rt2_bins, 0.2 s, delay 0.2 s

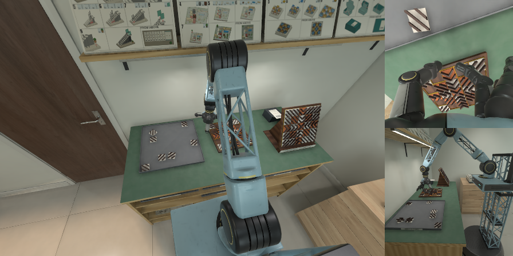R 723 -118 99, 0 0 -100, 92 -39 0, 31, tips 0 -28 176, 30 124 157, 0 26 178, -30 125 157. Base. Head -14 47. Camera 17 183 921, 66 -17 -73, -24 -97 0

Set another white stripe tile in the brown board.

0 120 151 123 128 127 175 203 128 128 128 128 128 128 128 128 128 128 128 128 128 128 128 128 128
